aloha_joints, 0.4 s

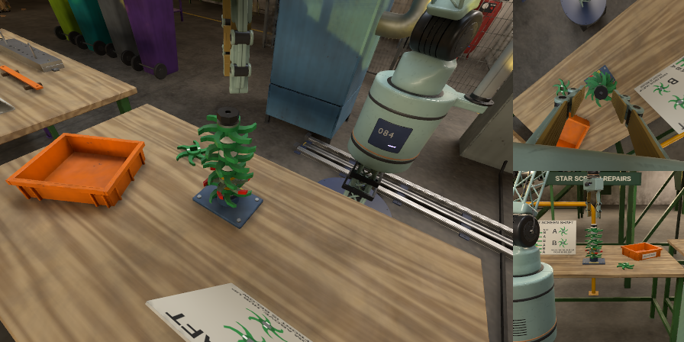R joints 25 29 96 0 55 19, 723 -324 1150, 0 0 -100, 69 72 0, 71. Torso joints 151. Base. Camera 1098 -48 1320, -65 -36 -68, -54 84 8
[0.438, 0.509, 1.679, 0.002, 0.955, 0.323, 0.40, 0.151, 0.000, 0.000, 0.000]

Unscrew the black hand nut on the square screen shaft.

[0.435, 0.517, 1.664, 0.001, 0.963, 0.987, 0.40, 0.151, 0.000, 0.000, 0.000]
